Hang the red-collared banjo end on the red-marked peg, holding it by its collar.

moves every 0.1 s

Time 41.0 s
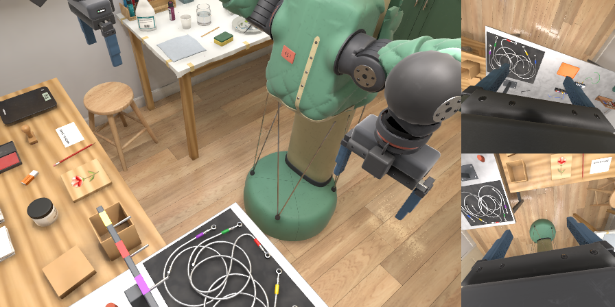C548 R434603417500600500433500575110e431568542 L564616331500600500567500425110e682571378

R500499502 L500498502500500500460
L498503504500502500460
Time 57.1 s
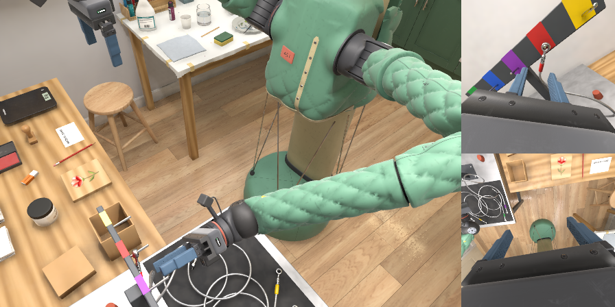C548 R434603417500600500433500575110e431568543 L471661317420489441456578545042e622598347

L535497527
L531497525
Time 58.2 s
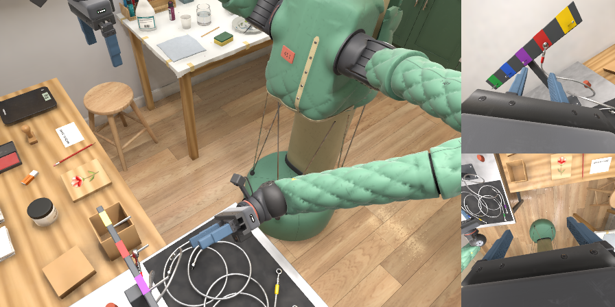C548 R434603417500600500433500575110e431568542 L487661328420489441456578545042e637598348

hold
hold
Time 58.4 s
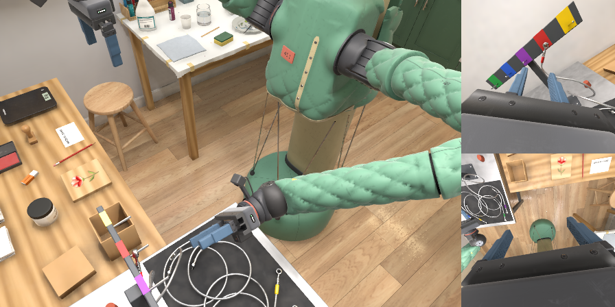C548 R434603417500600500433500575110e431568542 L487661328420489441456578545042e637598348

hold
hold
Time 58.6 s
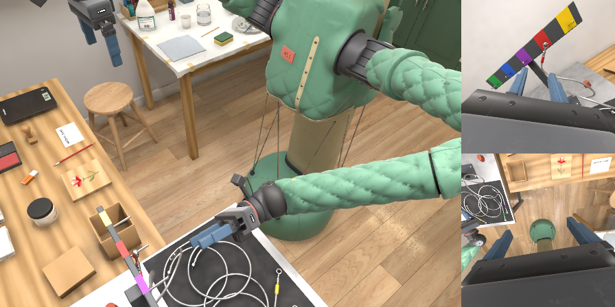C548 R434603417500600500433500575110e431568542 L487661328420489441456578545042e637598348

hold
hold
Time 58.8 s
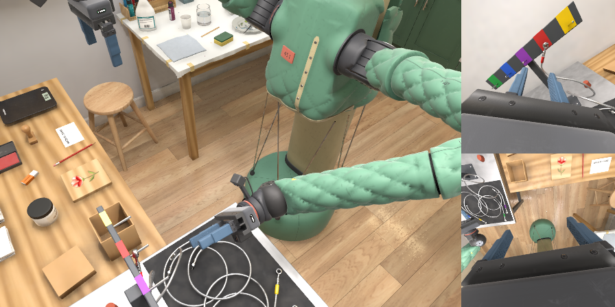C548 R434603417500600500433500575110e431568542 L487661328420489441456578545042e637598347

hold
hold
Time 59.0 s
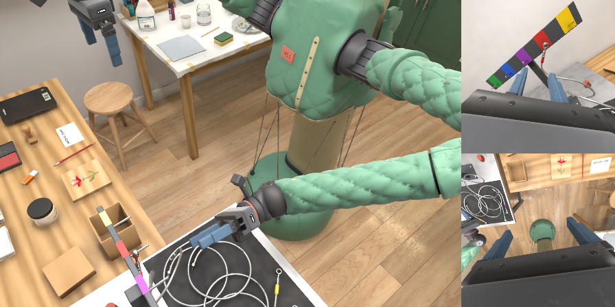C548 R434603417500600500433500575110e431568542 L487661328420489441456578545042e637598347

done
